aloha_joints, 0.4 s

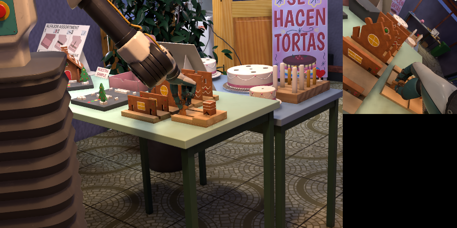R joints -13 38 95 3 -59 64, 370 -515 55, 3 -2 -100, 67 -74 3, 3, tips 15 39 124, 23 57 125, 6 56 125, -10 40 60, -21 38 54. Torso joints 454. Base. Camera -1335 -313 536, 95 -9 -29, -11 -99 -7
[-0.228, 0.668, 1.653, 0.050, -1.025, 1.113, 0.03, 0.015, 0.039, 0.124, 0.023, 0.057, 0.125, 0.006, 0.056, 0.125, -0.010, 0.040, 0.060, -0.021, 0.038, 0.054, 0.454, 0.000, 0.000, 0.000]

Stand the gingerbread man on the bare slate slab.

[-0.255, 0.726, 1.726, 0.090, -1.076, 1.145, 0.00, 0.017, 0.059, 0.116, 0.022, 0.047, 0.121, 0.005, 0.047, 0.120, -0.010, 0.040, 0.060, -0.020, 0.038, 0.054, 0.454, 0.000, 0.000, 0.000]
